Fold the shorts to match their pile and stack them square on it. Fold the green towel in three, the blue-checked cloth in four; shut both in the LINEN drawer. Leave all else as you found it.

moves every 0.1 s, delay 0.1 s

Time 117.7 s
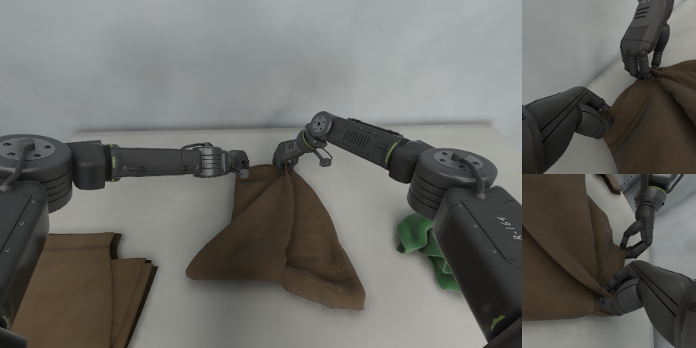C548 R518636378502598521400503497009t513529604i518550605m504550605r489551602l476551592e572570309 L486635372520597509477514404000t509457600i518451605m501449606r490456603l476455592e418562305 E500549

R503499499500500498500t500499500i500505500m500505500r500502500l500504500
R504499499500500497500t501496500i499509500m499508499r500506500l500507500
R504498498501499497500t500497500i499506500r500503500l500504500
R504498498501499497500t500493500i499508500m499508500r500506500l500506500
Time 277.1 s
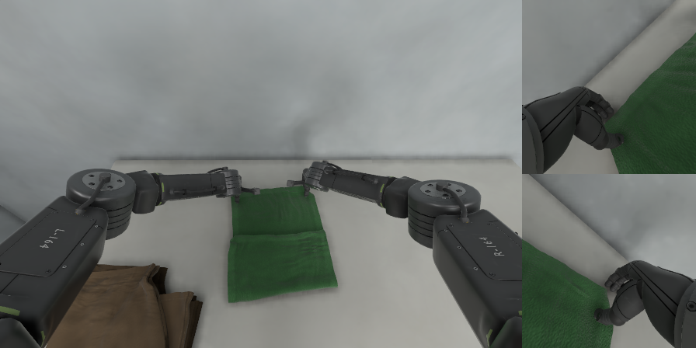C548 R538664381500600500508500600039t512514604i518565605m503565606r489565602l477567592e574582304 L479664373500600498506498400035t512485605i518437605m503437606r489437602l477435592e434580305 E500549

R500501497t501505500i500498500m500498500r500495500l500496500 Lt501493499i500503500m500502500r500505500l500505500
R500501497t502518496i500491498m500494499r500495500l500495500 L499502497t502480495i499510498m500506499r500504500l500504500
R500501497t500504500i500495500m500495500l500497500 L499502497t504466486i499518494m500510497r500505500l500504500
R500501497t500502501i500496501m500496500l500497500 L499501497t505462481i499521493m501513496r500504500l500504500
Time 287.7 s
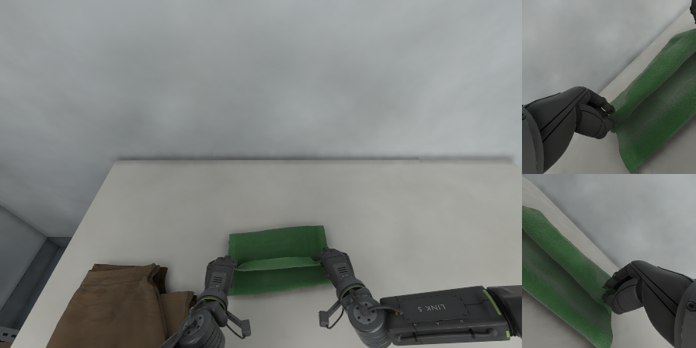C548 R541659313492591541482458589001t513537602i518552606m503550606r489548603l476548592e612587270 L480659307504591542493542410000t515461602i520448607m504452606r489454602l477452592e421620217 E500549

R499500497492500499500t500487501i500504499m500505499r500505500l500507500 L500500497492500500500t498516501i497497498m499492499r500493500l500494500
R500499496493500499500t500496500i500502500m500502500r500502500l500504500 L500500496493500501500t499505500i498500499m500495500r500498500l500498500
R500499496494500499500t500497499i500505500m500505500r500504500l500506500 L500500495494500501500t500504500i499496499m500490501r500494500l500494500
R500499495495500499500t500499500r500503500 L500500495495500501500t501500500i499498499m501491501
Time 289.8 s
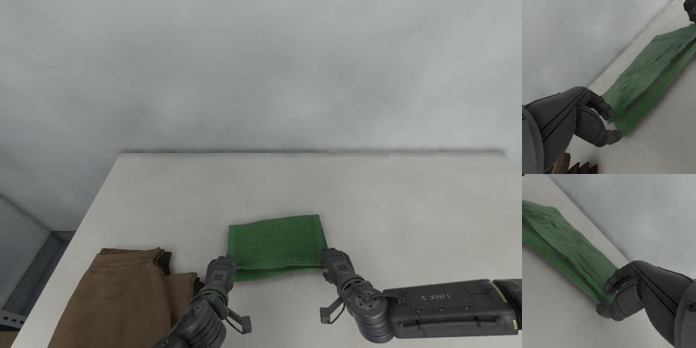C548 R542659311494596528481472594024t513521605i518557605m503557605r489558602l477560592e613585274 L480659305502596528492529404023t513479605i517446604m504441606r489442602l477441592e420620222 E500549

R500503508 Lm499500500
Li500498501
Li500497501m499501499
Lm500501499
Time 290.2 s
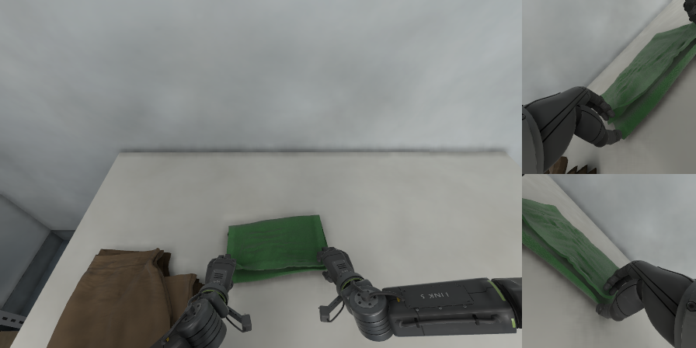C549 R542660310494596526481473594024t513521605i518557605m503557605r489558602l477560592e613584270 L480660304502596527492527404023t513479605i517445605m503441606r489442602l477441592e420620218 E500549

hold
hold
hold
hold
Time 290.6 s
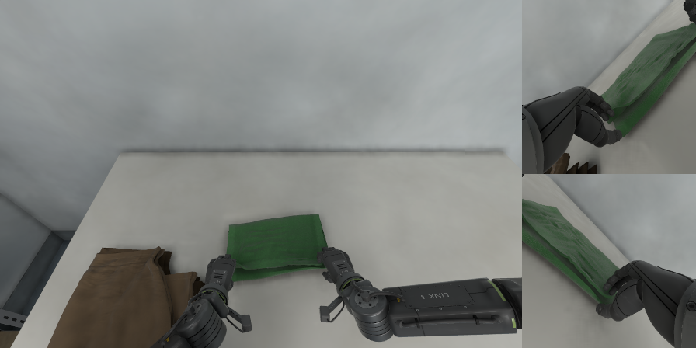C548 R542660310494596527481473594024t513521605i518557605m503557605r489558602l477560592e613584272 L480660305502596528492528404024t513479605i517443605m503442605r489442602l477441592e420620220 E500549

hold
hold
R500498499 L499498499
R500492499e500492500 L499492499e500493500
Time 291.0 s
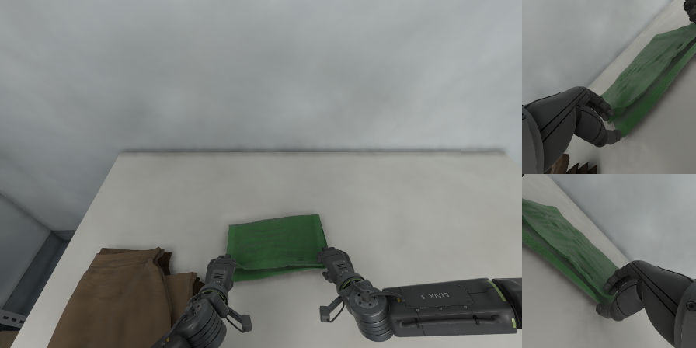C548 R542660310494596527481473594024t513521605i518557605m503557605r489558602l477560592e613584271 L480660305502596528492528404024t513479605i517443605m503442605r489442602l477441592e420620220 E500549

R499483499e500484500 L500484499e500484500
R499474499e500476500 L500475499e500477500
R499468499e502472499 L500468499e500474501
R500470499e501472499 L499469499e500474500
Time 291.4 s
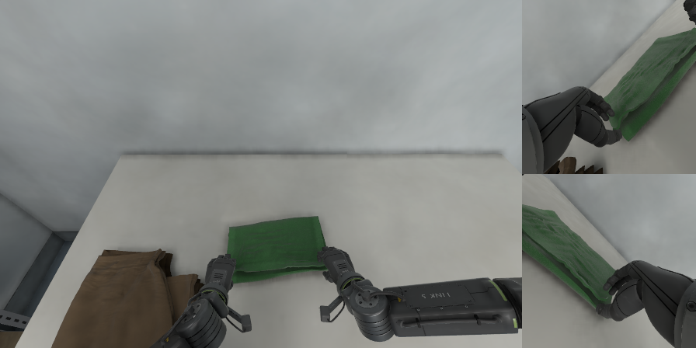C548 R542659310494596527481473594024t513521605i518557605m503557605r489558602l477560592e614584271 L480659305502596528492528404024t513479605i517443605m503442605r489442602l477441592e420620220 E500549

R499472500e501473500 L499471499e500474500
R499475500e500475500 L499475499e500475500
R499475499e500475500 L500476499e500475500
R500474499e500475500 L500475499e500475500
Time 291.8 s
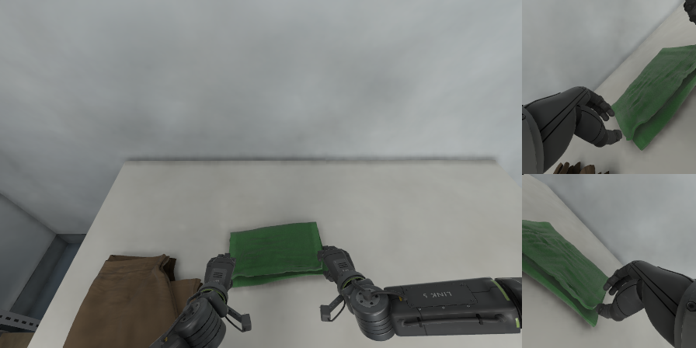C548 R542658310494596527481473594024t513521605i518557605m503557605r489558602l477560592e614584271 L480658305502596528492528404024t513479605i517443605m503442605r489442602l477441592e420620220 E500549

R500474499e500475500 L500475499e500475500
R500478499e499477501 L499478499e500475500
R499486499e497483501 L499486499e501480500
hold
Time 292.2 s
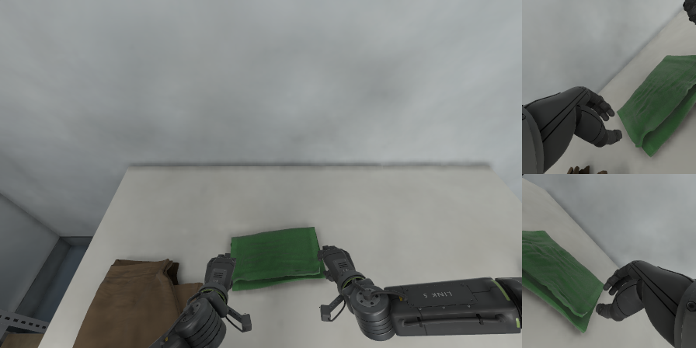C548 R542658310494596527481473594024t513521605i518557605m503557605r489558602l477560592e614584271 L480658305502596528492528404024t513479605i517443605m503442605r489442602l477441592e420620220 E500549

hold
hold
R504495503t500499500i500501500m500501500r500501500 L498495504499501500500i500499500r500499500l500499500
R509489509499499500500t500498500i500502500m500503500r500502500l500502500 L497489510499503500500t500502500i500498500m500498500r500498500l500498500
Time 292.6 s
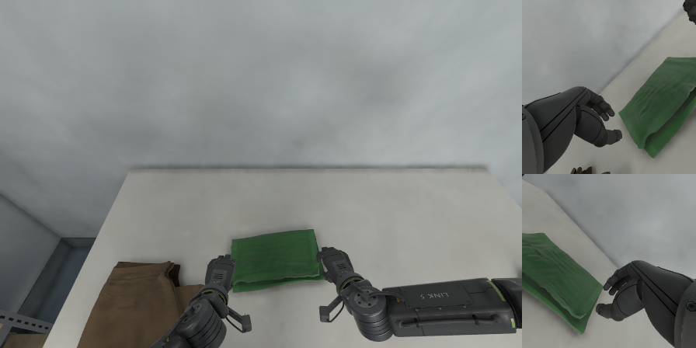C548 R542660310494596527481473594024t513521605i518557605m503557605r489558602l477560592e613585271 L480660305502596528492528404024t513479605i517443605m503442605r489442602l477441592e420620220 E500549

R515482516497498499500i500502500 L494482519498505501500i500498500
R518476521496497499500t500498500i500503500r500502500l500503500 L492477525497506501500t500502500i500498500m500498500r500498500l500498500
R521473524496497499500t500498500m500502500 L490473529496507501500t500502500i500498500m500498500r500498500l500498500
R523472526496497499500t500497500i500502500m500502500r500502500l500502500 L490472529496508501500t500502500i500498500m500498500r500498500l500498500
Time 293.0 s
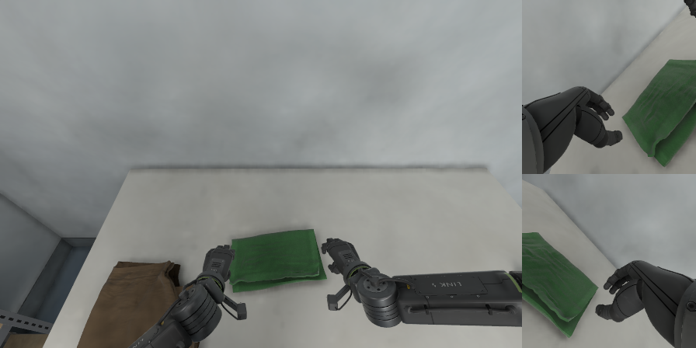C548 R546655315495597524479476595028t512519605i518560605m503560605r489560602l477562592e617578271 L478655310502597525487525404028t512481605i517441605m503440605r489440602l477439592e417620226 E500549

R523472525496497499500i500502500r500502500 L490472529496508501500t500502500i500498500m500498500r500498500l500498500
R523471525497497499500t500498500i500502500m500502500r500503500l500502500 L490471529496508501500t500502500i500498500m500498500r500498500l500498500
R522471525497497499500t500498500i500502500m500502500l500502500 L491472529496508501500t500502500i500498500m500498500r500498500l500498500
R522472525497497499500t500498500i500502500m500503500r500502500l500503500 L491472529496508501500t500502500i500498500m500498500r500498500l500498500
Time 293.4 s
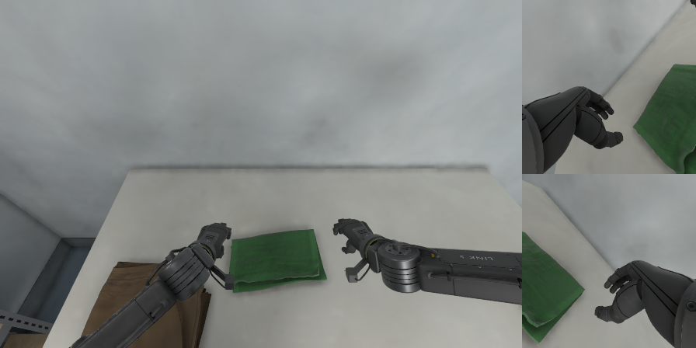C548 R554645324495598519475481595033t512516605i518562605m503562605r489563602l477564592e622568267 L475645320503598520478520404032t512483605i518438605m503438605r489438602l477436592e412618240 E500549

R522472526496497499500t500498500i500502500r500502500 L491472529496507501500t500503500i500498500m500498500r500498500l500497500
R523472526496497499500t500498500i500502500m500502500r500502500l500502500e504477498 L490472529496507501500i500498500r500498500e489484539
R523472526496497499500t500498500i500502500m500502500r500502500l500502500e503477500 L490472529496507500500t500503500i500498500m500498500r500497500l500498500
R523472525496498499500t500497500i500502500r500502500 L490472529496507500500i500498500m500498500l500498500
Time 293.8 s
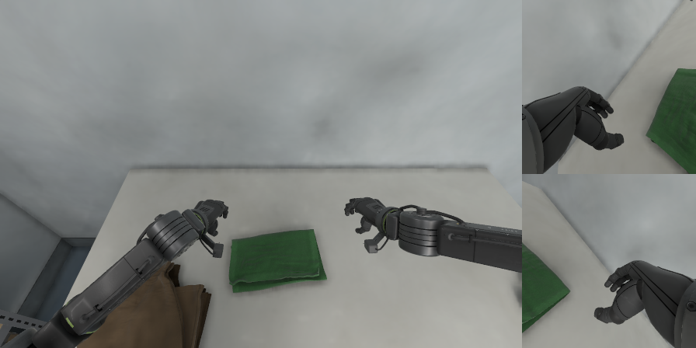C548 R562636333496599514471485595038t512514605i518565605m503565605r489565602l477567592e624560265 L471636331504599514469515406038t512486605i518436605m503436605r489435602l477433592e408614253 E500549

R520474522497498499500i500502500m500502500l500502500 L491474526497507501500i500498500m500498500r500498500
R517477519497498499500i500502500r500502500 L493478522497506501500t501502500i500498500m500498500r500498500l500498500e494482529
R513483514498498499500 L494483517498505500500e492483524
R510487511 L495487513499504500500e492484519
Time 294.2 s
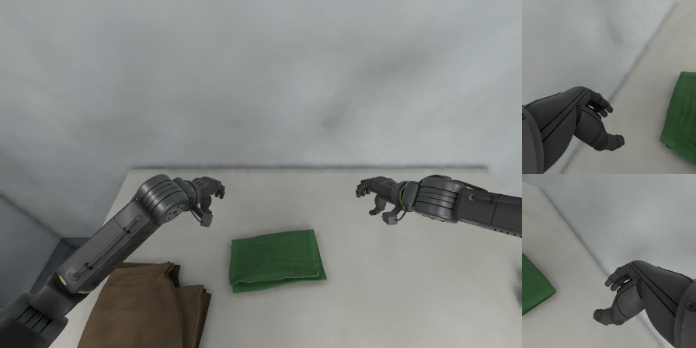C548 R570627342497599510468490594043t512512605i518567605m503567605r489567602l476569592e625554265 L468627340504599509461510408042t512488605i518433605m503433605r489433602l477431592e406607264 E500549

R505492506499499499500 L496492507499502500500
hold
R500498499
hold
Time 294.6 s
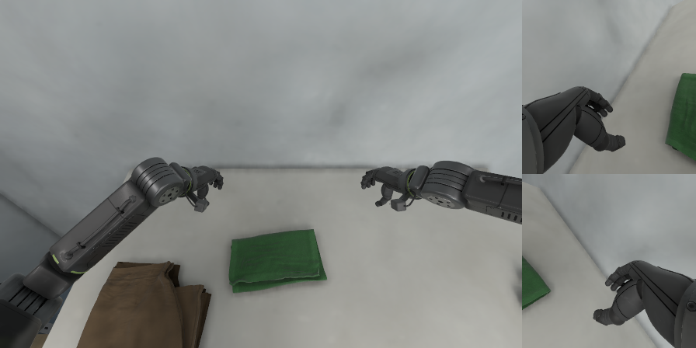C548 R572624345497600508467492594043t512512605i518568605m503567605r489568602l476569592e625552265 L467624344504600508458509410044t513489605i518433605m503432605r489432602l477430592e403603269 E500549

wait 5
L500500498
R499499498
hold
L499500499
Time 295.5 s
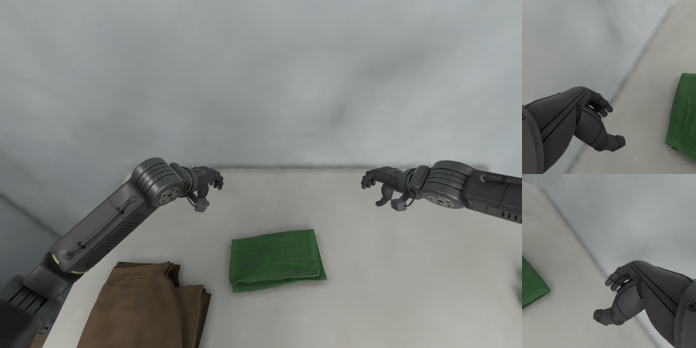C548 R572624345498600508467492594043t512512605i518568605m503567605r489568602l476569592e625552265 L467624344504600508458509409044t513489605i518433605m503432605r489432602l477430592e403603269 E500549

hold
B500499499
B501494497
B501488494
B502481491
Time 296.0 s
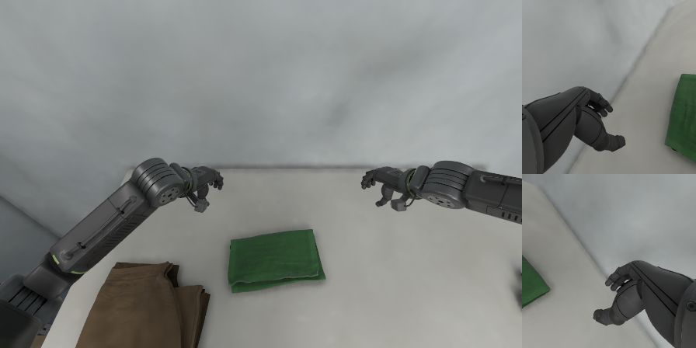C548 R573623345498600508467492594043t512512605i518568605m503567605r489568602l476569592e625552266 L468624344504600508458509410044t513489605i518433605m503432605r489432602l477430592e404603269 E500549

B503474487
B503468484
B503463481
R501500499 B504457479
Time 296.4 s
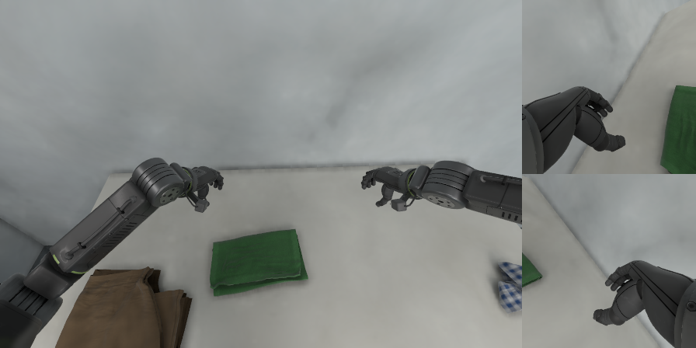C548 R573624345498600508467492594043t512512605i518568605m503567605r489568602l476569592e623552266 L468624344504600508458509409044t513489605i518433605m503432605r489432602l477430592e402603268 E500549

B505452476
B505448474
B505445471
B505441470
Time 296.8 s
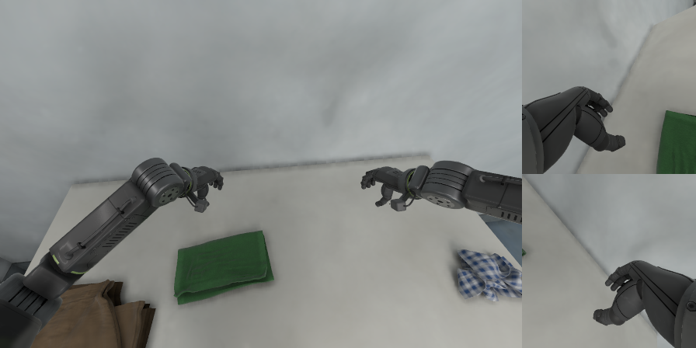C548 R572624345498600508467492594043t512512605i518568605m503567605r489568602l476569592e622552266 L468624344504600508458509409044t513489605i518433605m503432605r489432602l477430592e401603268 E500549

B505438469
B505435468
B505434466
B506433466
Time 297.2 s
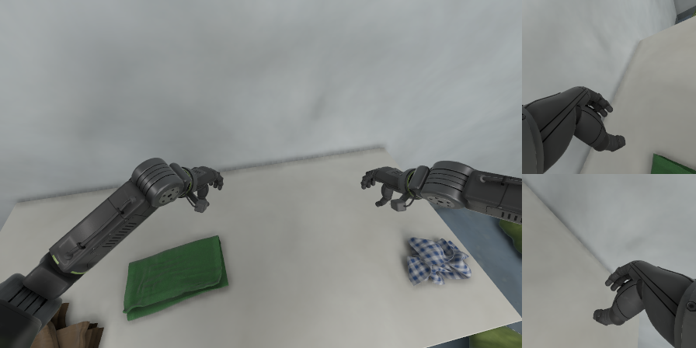C548 R572624345498600508467492594043t512512605i518568605m503567605r489568602l476569592e621552266 L467624343504600508458509409044t513489605i518433605m503432605r489432602l477430592e399603267 E500549

B506433466
B505434467
B505435467
B505437468
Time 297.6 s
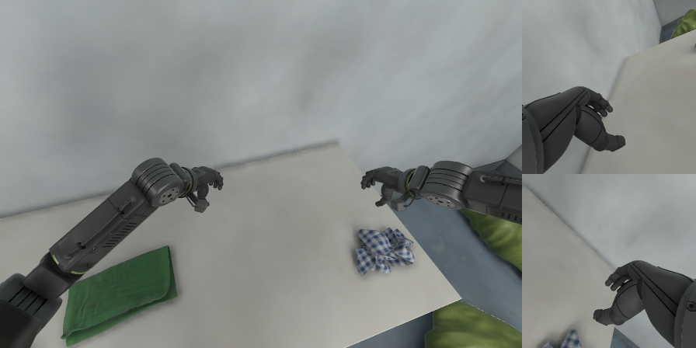C548 R572624344497600508467492594043t512512605i518568605m503567605r489568602l476569592e621552266 L467624343504600507458508409044t513489605i518433605m503432605r489432602l477430592e399603267 E500549

B505439469
B505442471
B505446473
B505450475
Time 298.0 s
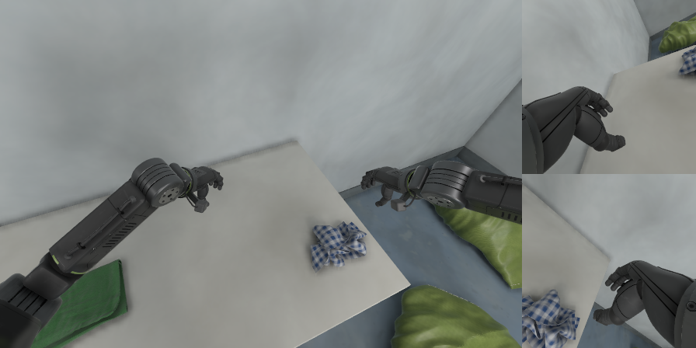C548 R572624345497600508467492594043t512512605i518568605m503567605r489568602l476569592e621552266 L467624343504600508458508409044t513489605i518433605m503432605r489432602l477430592e399603268 E500549

B504455477
B504460480
B503466482
B503471485
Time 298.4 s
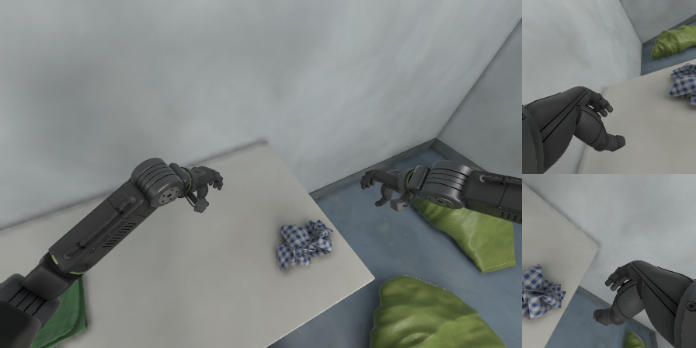C548 R572624345497600508467492594043t512512605i518568605m503567605r489568602l476569592e624552265 L467624343504600508458508409044t513489605i518433605m503432605r489432602l477430592e402603269 E500549

B502477489
B502484492
B501491495
hold
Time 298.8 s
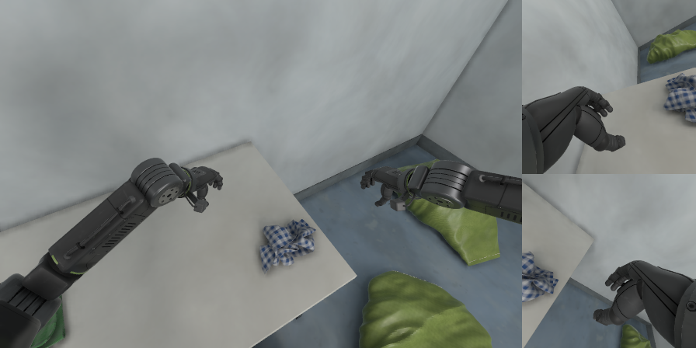C548 R571624345497600508467492594043t512512605i518568605m503567605r489568602l476569592e623552266 L467624344504600508458508409044t513489605i518433605m503432605r489432602l477430592e401603268 E500549

hold
hold
hold
hold
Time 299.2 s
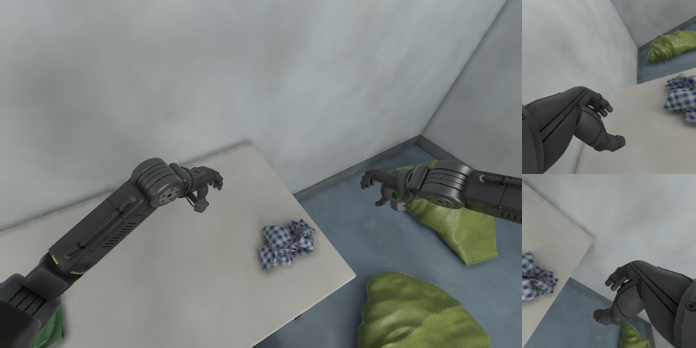C548 R572624345498600508467492594043t512512605i518568605m503567605r489568602l476569592e625552266 L467624344504600508458509409044t513489605i518433605m503432605r489432602l477430592e404603269 E500549

hold
R500502499 L500502499
R499508499e499509502 L499509499e500509500
R498517499e499518502 L498518499e501518500
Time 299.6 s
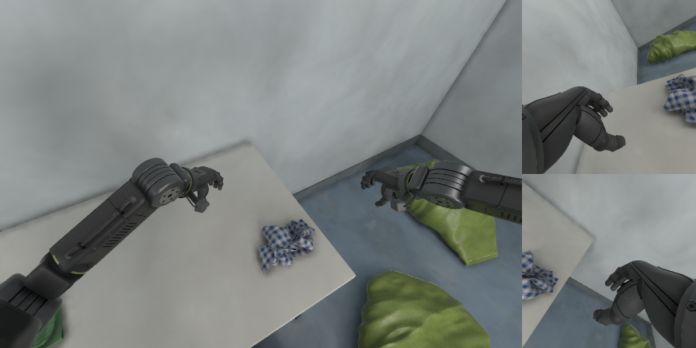C548 R572624345497600508467492594043t512512605i518568605m503567605r489568602l476569592e624552265 L467624344504600508458508409044t513489605i518433605m503432605r489432602l477430592e403603269 E500549

R499526499e499525502 L499527499e501525500
R499529499e499527502 L499529499e501527499
R500529499e499527502 L500528499e500526499
R499525498e499525501 L500525498e500525500
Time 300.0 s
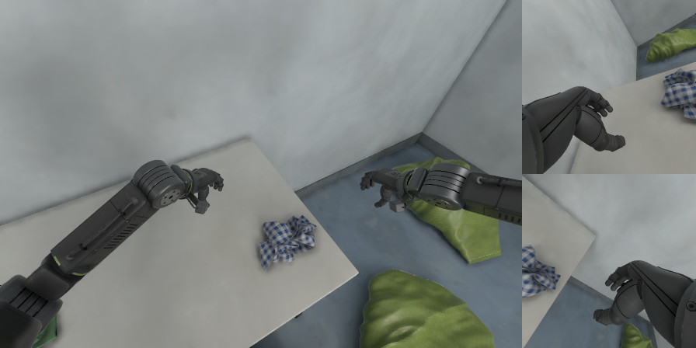C548 R572625345498600508467492594043t512512605i518568605m503567605r489568602l476569592e625551266 L467626344504600507458508409044t513489605i518433605m503432605r489432602l477430592e404602269 E500549

R499523498e500524501 L500523498e500525501
R499523498e500525501 L499524499e500526501
R499523499e500526501 L499523499e501526502
R499519499e500525500 L499519499e500524503
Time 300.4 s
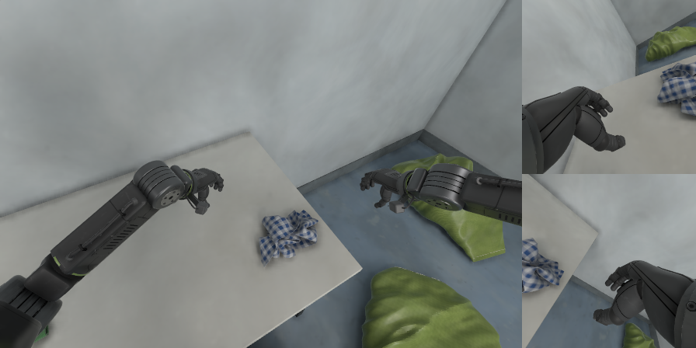C548 R572625345498600508467492594043t512512605i518568605m503567605r489568602l476569592e625551266 L467626344504600508458509409044t513489605i518433605m503432605r489432602l477430592e403602269 E500549

R499511499 L500511499e500516503
R500504499
L499500499
hold
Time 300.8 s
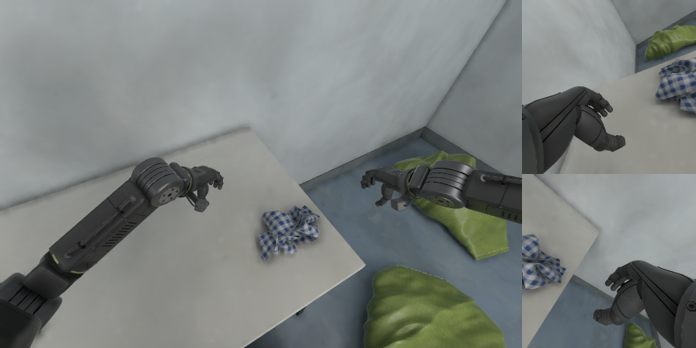C548 R572623345498600508467492594043t512512605i518568605m503567605r489568602l476569592e625552265 L467624344504600508458509410044t513489605i518433605m503432605r489432602l477430592e403603269 E500549

hold
hold
R491501495501501500500
R482502491502501501500i500499500r500499500
R469505485504502501500
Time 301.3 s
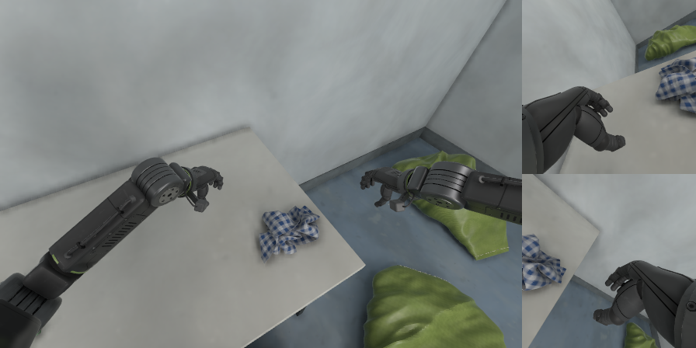C548 R571624344498600509467491594043t512512605i518568605m503567605r489568602l476569592e625552265 L467624344504600508458508409044t513489605i518433605m503432605r489432602l477430592e403603269 E500549

R461507481506503501500t501501500l501499500
R455510479507503502500m500499500
R454512479507503502500m500500501r500499500l500499500
R454514480507503503500t500505499i500497500m500499500
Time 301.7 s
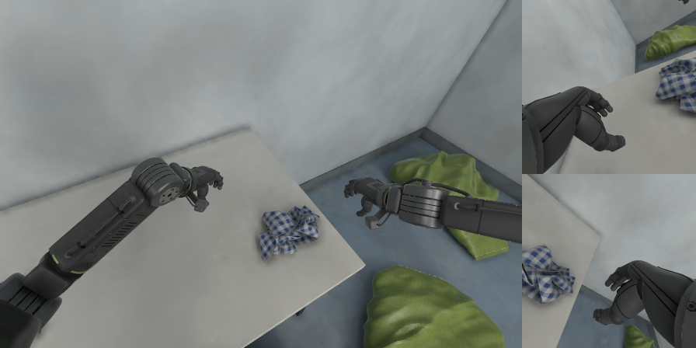C548 R558627338496599515470484594042t513512605i518567605m503567605r489567602l477569592e624556268 L467624344504600508458508409044t513489605i518433605m503432605r489432602l477430592e403603269 E500549

R455515481507503502500t500501500i499500500m501500500r500499500l500499500e483522526
R456515482507503503500i500499500m500498500
R457516483507503502500t500499500m500499500r500499500l500499500
R458519485507503502500m500498500
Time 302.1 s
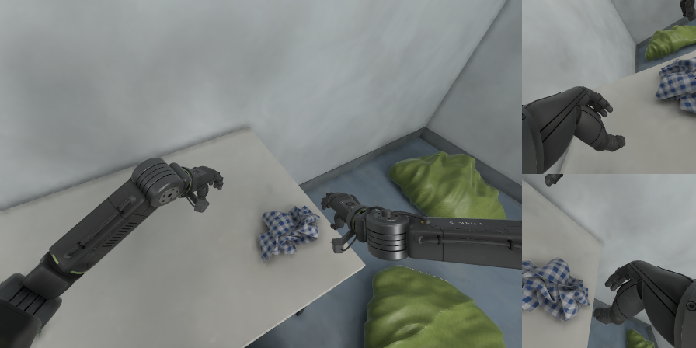C548 R544631333495597522474477594040t513514604i517566605m504567605r489567602l477568592e618564276 L467624344504600508458509409044t513489605i518433605m503432605r489432602l477430592e403603269 E500549

R458521487508503502500m500499500r500498500l500499500
R458524490508503502500t500505500i500498500m500499500r500499500e465539522
R458526492509503502500t500501500m500499500r500499500e462539520
R462525494508502502500t500505500i500497500m500498500l500499500e463535516
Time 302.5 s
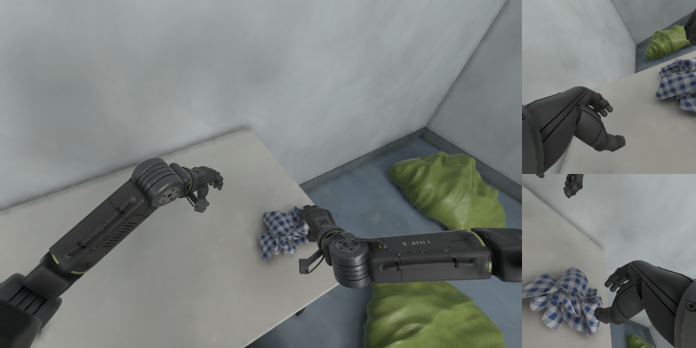C548 R528640328493594532479467592036t513516604i518564605m503565605r489565602l477567592e608577284 L467624344504600508458508409044t513489605i518433605m503432605r489432602l477430592e403603269 E500549

R467523496507502502500t500499500i500499500m500499500r500499500
R474518497505501501500e475528502
R481514498504501501500i500501500e483525496
R490508499e491517494
